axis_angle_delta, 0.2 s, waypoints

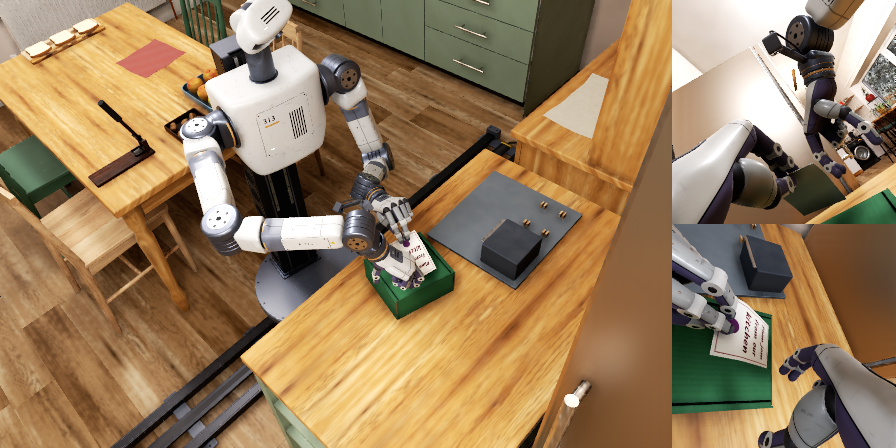R 650 -21 149, -10 -15 -98, 56 81 -18, 70, tips 15 4 124, 24 90 125, 6 89 125, -10 41 66, -22 39 59. L 572 66 175, 90 -8 -42, -42 3 -91, 0, tips 15 -40 124, 24 -50 126, 6 -52 125, -10 -43 56, -22 -42 50. Base. Camera 1327 -473 1288, -60 29 -74, 54 83 -12

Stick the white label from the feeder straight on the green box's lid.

right position: -1.0 3.1 -0.4; rotation: 0.41 0.78 -0.47 0.3; gripper: 6.9; thumb: 0.0 0.0 0.0; index: 0.0 0.1 0.0; middle: 0.0 0.0 0.0; ring: 0.0 0.0 -0.1; little: 0.0 0.0 0.0
left position: -0.9 0.0 -2.2; rotation: -0.99 0.11 0.00 3.8; thumb: 0.1 -1.0 -0.3; index: -0.2 0.5 -0.2; middle: -0.1 0.4 -0.2; ring: 0.0 0.1 0.0; little: 0.1 0.1 0.0
base: 0.0 -0.1 0.0
